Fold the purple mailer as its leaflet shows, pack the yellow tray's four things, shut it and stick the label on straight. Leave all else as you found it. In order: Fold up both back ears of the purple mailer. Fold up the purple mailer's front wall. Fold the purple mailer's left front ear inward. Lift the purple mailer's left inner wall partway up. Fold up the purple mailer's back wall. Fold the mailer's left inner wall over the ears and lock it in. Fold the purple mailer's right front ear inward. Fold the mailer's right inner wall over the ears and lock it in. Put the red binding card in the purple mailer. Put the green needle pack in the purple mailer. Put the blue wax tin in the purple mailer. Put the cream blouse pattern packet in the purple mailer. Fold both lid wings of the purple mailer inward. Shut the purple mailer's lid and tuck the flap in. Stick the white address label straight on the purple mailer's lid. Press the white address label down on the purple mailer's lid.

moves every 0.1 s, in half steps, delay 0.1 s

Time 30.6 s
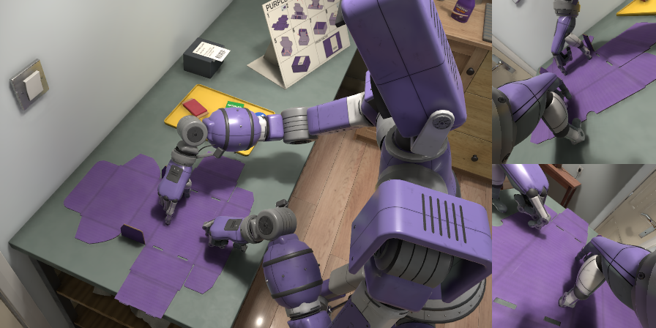C548 R470748424499600500458499409059t515496624i515596626m506544574r490540566e548704465 L503748398492600503594509466029t516484607i516422607m506456575r490459566e556724321

R504534501i501503499 L501510494501504506500
Rt499504500 L501516494501506506500
R507538502 L497520497501504506500
R507538502501500496500t499504501 L494516499
R509538502t499505501 L490508502
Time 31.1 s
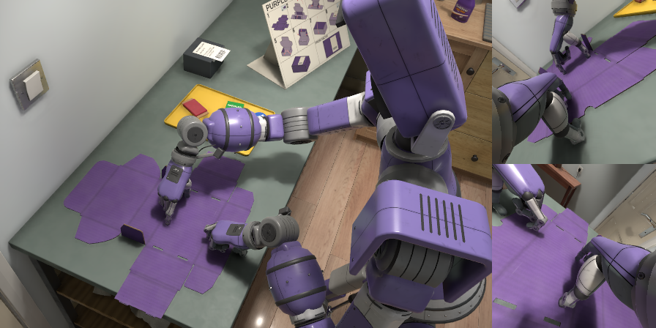C548 R470748424499600500458499409060t515495624i515596625m506544574r490540566e548704465 L503752397487599505592514463029t516484607i516422607m506456575r490459566e558723317

L484504504
R508538500i502504500 L485504506
R510538500t500505501 L485504506
R510538500 L483504506
Rt503506502i502501500 L483504504
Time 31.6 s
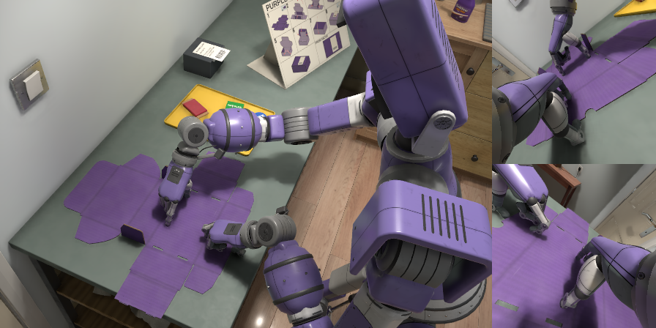C548 R471748424499600501458500409061t512495624i514599625m506544574r490540566e549704465 L501751398488599504592513463032t515486608i516422607m506456575r490459566e557723318

hold
Rt505506501i503500500 L486506503t501497499
Rt504505501i502496501 Lt501496498
Rt503510501i501490502m500500498r500501498
R511540502t504516502i502484503m500500497r500500497 L486506503503498503500t501495498
R513544501t504514502i502486502m500500497r500500497 L488504503504500507500
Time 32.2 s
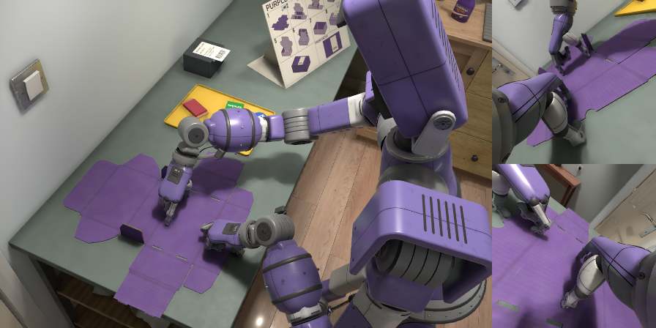C548 R471748423498600501458500409062t511495624i513599625m506544573r490540565e549705465 L501751398488599504592513463031t516485607i516422607m506456575r490459566e557723318

R513546501t505513502i503488502m500500497r500500497 L490502502506500515500
Rm500500497r500500497 L488500503510500522500t501495498
R511548503m500500497r500500497 L489498505510500524500e520498481
Rt506512502i504490502m500500497r500500497 L489496505510500524500e520498483
Rt506511502i504491502m500500497r500501497 L487494505510500522500e519500487
